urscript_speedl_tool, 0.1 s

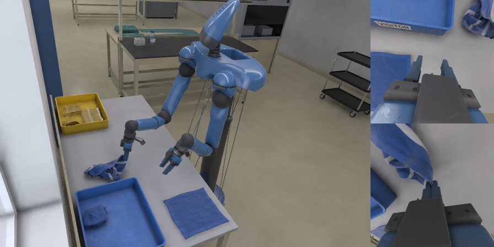R -254 1139 1334, -13 99 -10, -10 8 99, 5. L -7 1056 1158, -51 85 -16, -37 -5 93, 50. Base. Camera 2045, 6 54 84, 99 -11 0

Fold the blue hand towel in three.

speedl(in_tool([-0.001, 0.027, -0.096, 0.01, 0.31, -0.70]), a=5) # right
rq_move(248) # right
speedl(in_tool([0.000, 0.000, 0.000, 0.00, 0.00, 0.00]), a=5) # left
rq_move(121) # left
set_base([0.000, 0.000, 0.00])
